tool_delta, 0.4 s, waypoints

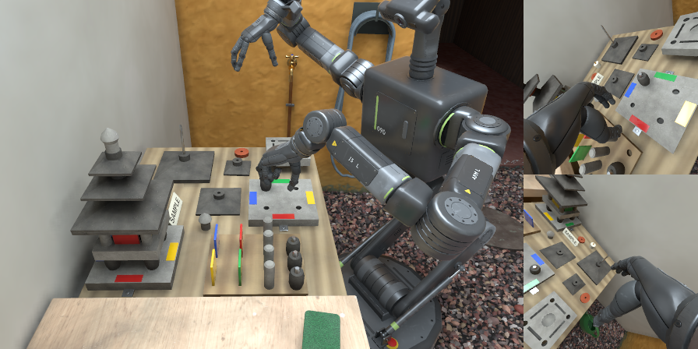R -16 379 1135, 1 100 0, -95 1 -31, 96, tips 15 -12 123, 21 106 124, 4 106 125, -13 107 122, -28 104 102. L 46 566 794, -2 100 0, 87 2 -49, 44, tips 15 -17 124, 24 -76 125, 6 -76 125, -10 -41 65, -21 -39 59. Base. Camera 700, 0 56 83, 100 0 0

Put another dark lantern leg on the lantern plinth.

R500500500t500500500i500500500m500500500r500500500 L418577544499501500501t500500500i500500500m500501500r500501501l500500500 B500500500
